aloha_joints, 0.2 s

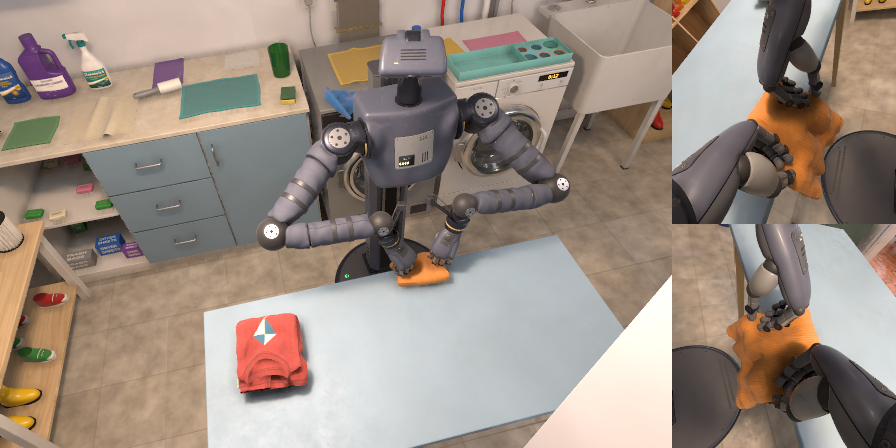R joints 57 52 -87 137 52 -68 49, 296 -97 26, -34 -5 -94, 71 64 -29, 6, tips 15 36 124, 21 58 125, 4 56 124, -12 58 121, -28 61 110. L joints 52 36 -82 131 49 -78 50, 300 24 26, -33 7 -94, -67 69 29, 6, tips 15 -36 124, 21 -58 126, 4 -56 125, -12 -58 121, -28 -60 110. Torso joints 670. Base. Camera 1121 -456 1237, -65 13 -75, 26 96 -6
[0.909, 0.620, -1.423, 2.290, 0.860, -1.361, 0.875, 0.07, 0.015, -0.036, 0.124, 0.021, -0.058, 0.126, 0.004, -0.056, 0.125, -0.012, -0.058, 0.121, -0.028, -0.060, 0.110, 0.996, 0.907, -1.522, 2.395, 0.903, -1.190, 0.861, 0.07, 0.015, 0.036, 0.124, 0.021, 0.058, 0.125, 0.004, 0.056, 0.124, -0.012, 0.058, 0.121, -0.028, 0.061, 0.110, 0.670, 0.000, 0.000, 0.000]

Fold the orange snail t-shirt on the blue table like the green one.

[0.903, 0.625, -1.421, 2.285, 0.839, -1.347, 0.874, 0.08, 0.015, -0.036, 0.125, 0.021, -0.058, 0.126, 0.004, -0.059, 0.126, -0.012, -0.059, 0.122, -0.028, -0.060, 0.109, 0.987, 0.915, -1.520, 2.389, 0.881, -1.171, 0.861, 0.08, 0.015, 0.035, 0.124, 0.021, 0.058, 0.125, 0.003, 0.059, 0.126, -0.012, 0.059, 0.122, -0.028, 0.061, 0.110, 0.670, 0.000, 0.000, 0.000]
